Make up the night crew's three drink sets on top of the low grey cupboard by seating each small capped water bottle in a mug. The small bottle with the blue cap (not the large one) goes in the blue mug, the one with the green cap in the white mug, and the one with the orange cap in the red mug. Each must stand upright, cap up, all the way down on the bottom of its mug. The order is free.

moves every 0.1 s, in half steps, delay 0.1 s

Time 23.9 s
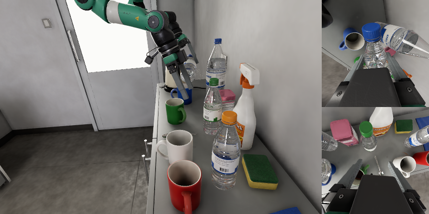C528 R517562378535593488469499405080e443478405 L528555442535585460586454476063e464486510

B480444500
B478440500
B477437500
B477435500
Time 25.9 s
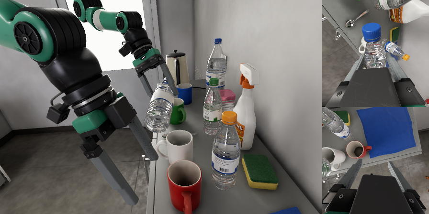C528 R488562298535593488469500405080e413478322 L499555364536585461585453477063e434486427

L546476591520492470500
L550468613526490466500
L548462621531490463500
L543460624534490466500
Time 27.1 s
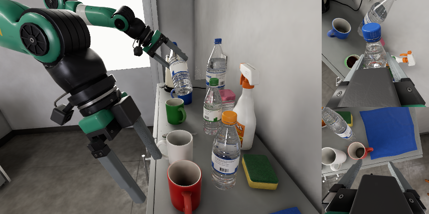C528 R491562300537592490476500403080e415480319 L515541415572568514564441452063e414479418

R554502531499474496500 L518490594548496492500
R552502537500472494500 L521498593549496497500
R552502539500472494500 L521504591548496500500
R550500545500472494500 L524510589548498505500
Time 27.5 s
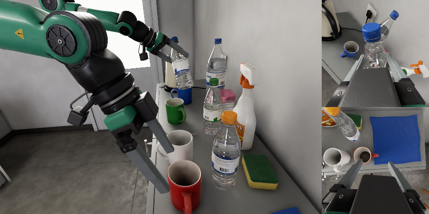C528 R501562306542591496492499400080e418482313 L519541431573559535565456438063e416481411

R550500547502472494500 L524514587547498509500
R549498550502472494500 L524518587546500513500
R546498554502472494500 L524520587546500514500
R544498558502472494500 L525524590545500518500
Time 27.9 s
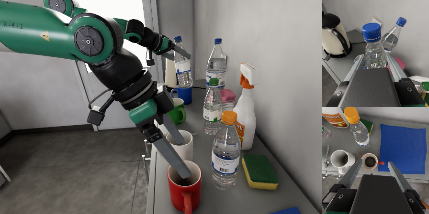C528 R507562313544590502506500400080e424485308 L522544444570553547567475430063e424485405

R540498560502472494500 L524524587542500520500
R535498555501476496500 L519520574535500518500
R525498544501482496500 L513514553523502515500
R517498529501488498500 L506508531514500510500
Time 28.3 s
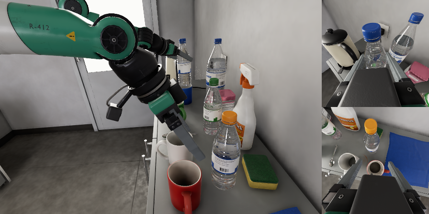C528 R513562322546588509520499402080e429486305 L525548456565549558568497426063e434488404

hold
hold
hold
hold
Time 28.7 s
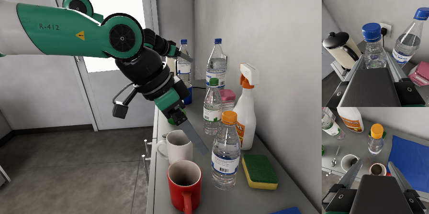C528 R514562323546588510522500402080e430487305 L526548457564549559568500427063e435488404

hold
hold
hold
L501498502502500499500
hold
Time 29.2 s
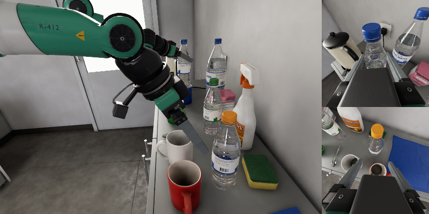C528 R514562323546588510522500402080e430487305 L526548458564549559568500427063e435488404

hold
hold
hold
hold
L499508502
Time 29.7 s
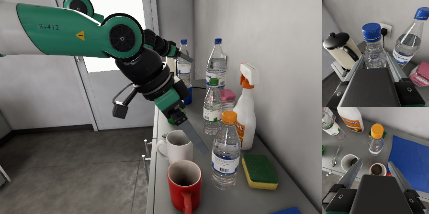C528 R514562323546588510522500402080e430487305 L526548458564548559568500427063e436488404

L499520504501500498500
L499530502
L500538500
L500550500
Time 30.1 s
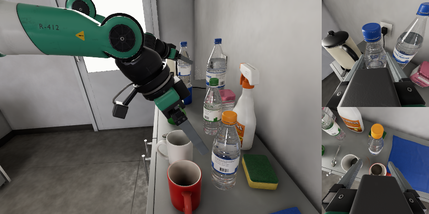C528 R514562323546588510522500402080e430487305 L526553458565548560568500427063e438489405

L500564500
L498574499
L498578499
L499574498
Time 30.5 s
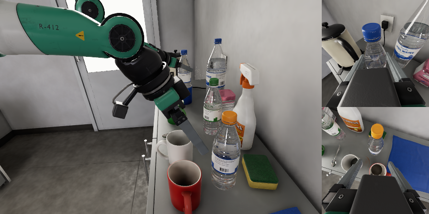C528 R514562323546588510522500402080e430487305 L526563458565547560568500427063e445490407

L500564500
L501550498
L502534501
L500520500
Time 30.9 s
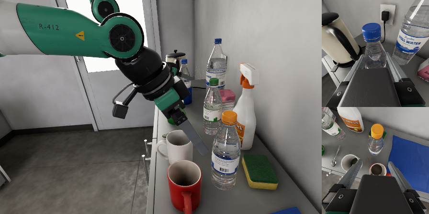C528 R514562323546588510522500402080e430487305 L526572458565548560568500427063e456490411

hold
L500502500
hold
hold
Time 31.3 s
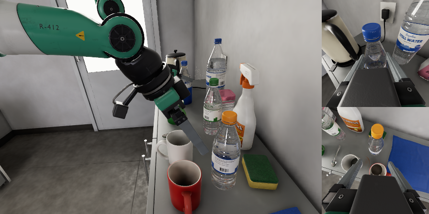C528 R514562323546588510522500402080e430487305 L526573458565548560568500427063e458490412

hold
R521516506 L500502500500500500517
R542532513 L499500498
R566548518500498500500 L497496495
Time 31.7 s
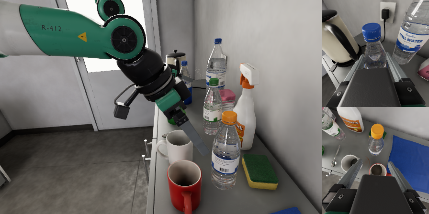C528 R518565325546588510522500402080e433488305 L526573458565547560568500427080e458490412

R577556521 L492490492
R580558519 L481480485
R574552518 L468470473499500502500
R560540514 L452452456499502502500
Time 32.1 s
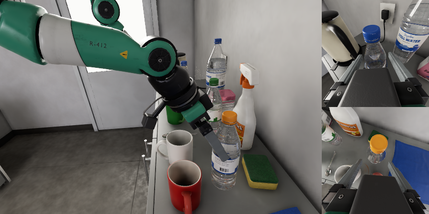C528 R529573328546588510523500403080e448490309 L523571456564548560568500427080e451490409

R547528511500500500470 L440440440
R529516506 L441438426495508505500
L452448417492516508500
L476466406488526513500
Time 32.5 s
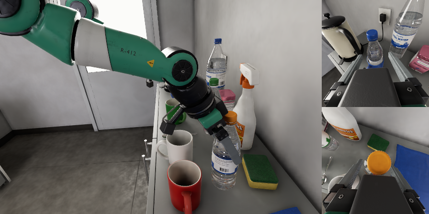C528 R535577329546588510523500403064e455490311 L514561444565551555565500424080e431487410

L496484401487534517500
L511496397486540521500
L516502395487542524500
L519504393487544524500
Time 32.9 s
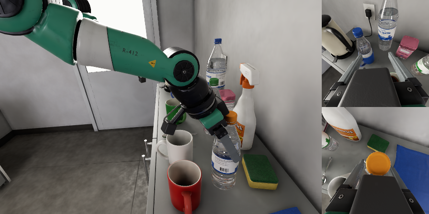C528 R535577329546588510523500403064e456490311 L515560430568561540551500414080e426485417

R502496501 L519506393489544524500
R500476500501500498500 L518506395489546526500
R498446499501500496500 L518504395491546527500
R492410498503500490500 L519504393491546527500
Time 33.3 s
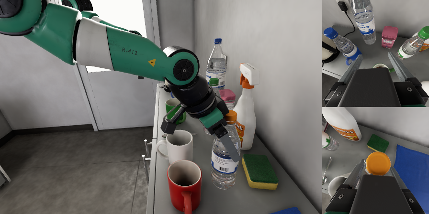C528 R534574329546588510523500403064e454490310 L518561414566572521529501404080e427485420

R483382495505502483500 L517504393493544527500
R467374491504502478500 L514504396495544528500
R454380486504502478500 L513504400497542526500
R440412477502504486500 L511504414498538522500
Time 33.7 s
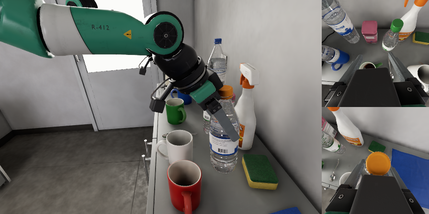C528 R530556328554584512522500402064e440489307 L520561398558581504506500400080e433487419

R427446470502506494500 L508502432499530518500
R409476461499506502500 L506502456501520513500
R394490455500508508500
R399496458499508510500
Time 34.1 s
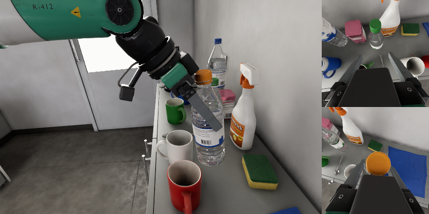C528 R517550322555583510519500402064e425485305 L522562389551586496492500400080e439489417

R416498467
R446498477498504506500
hold
hold
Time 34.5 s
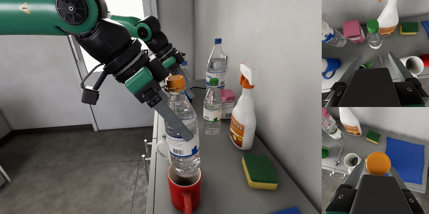C528 R506550317551585508516500401064e416481306 L522562389551586496492500400080e439489417

R498498499
hold
hold
hold
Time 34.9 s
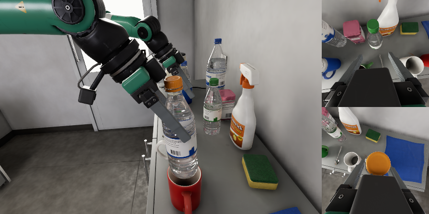C528 R506550317551586508516500401064e416481306 L522562389551586496492500400080e439489417

hold
R500498500501500498500
hold
hold
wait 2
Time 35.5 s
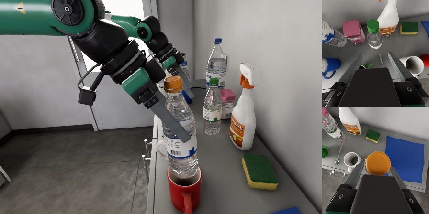C528 R506550317552585508516500401064e416481306 L522562389551586496492500400080e439489417

hold
hold
R501496498
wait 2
R501498498
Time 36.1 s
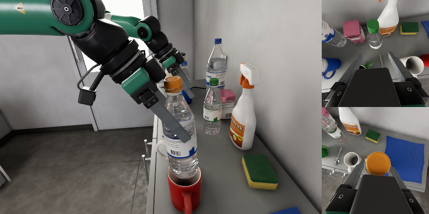C528 R506550317552585508516500401064e416481306 L522562389551586496492500400080e439489417

hold
hold
hold
R500508500499500502500
R501520498499500504500
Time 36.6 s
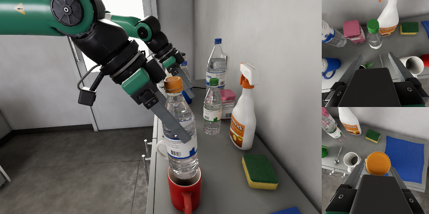C528 R506550317552585508516500401064e416481307 L522562389551586496492500400080e439489417

R502530499498500506500
R504538499498500508500
R506548500500500508500
R506560502500500508500
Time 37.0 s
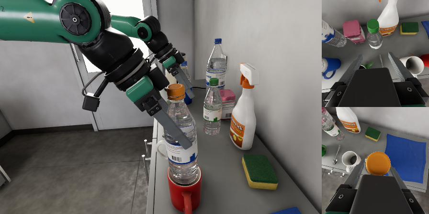C528 R506555317549587507516500401064e419483307 L522562389551586496492500400080e439489417

R504570501
R502574501
R500570500
R498560499
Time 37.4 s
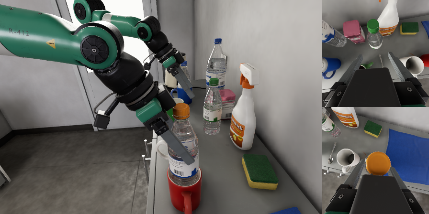C528 R507567317547588508516500401064e425485307 L522562389551586496492500400080e439489417

R498546499
R499532498
R501518498
hold
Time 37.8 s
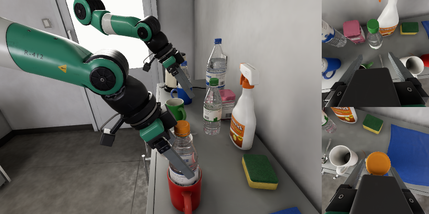C528 R507575317546588507516500401064e428486308 L522562389551586496492500400080e439489417

hold
hold
hold
R500502500500500500517
R500500500
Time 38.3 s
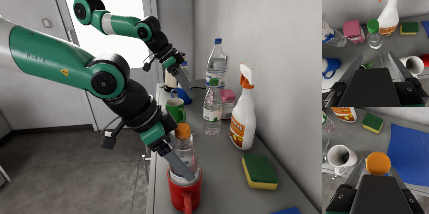C528 R507575317546588507516500401066e428486308 L522562389551586496492500400080e439489417

R494496500499500502500
R488490499
R472480497499500504500
R456470494498500506500
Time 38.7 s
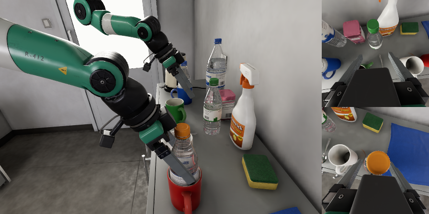C528 R506574317545589507516500401080e426486307 L522562389551586496492500400080e439489417

R434454490497500510500
R416442488498500514500
R414440487498500514500
R424446490499500512500
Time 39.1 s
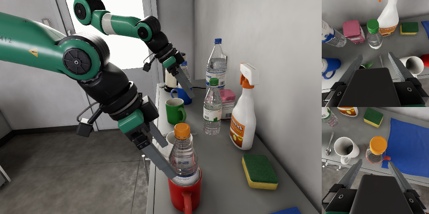C528 R494566315540592506516500401080e416481307 L522562389551586496492500400080e439489417

R450464493
R474480497
R490492499
hold
